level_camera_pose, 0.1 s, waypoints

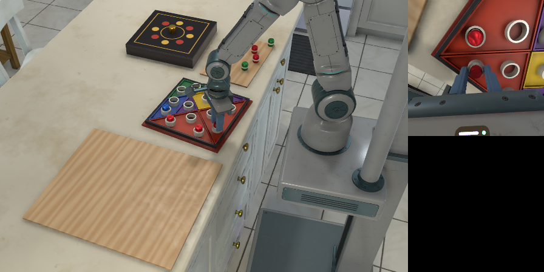R 41 1056 1153, -1 100 0, -35 0 94, 31. Base. Camera 1096, 0 69 72, 100 0 0
R510764538499600500465500594031 B500500500

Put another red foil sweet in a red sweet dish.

R510764538499600500466500594031 B500500499
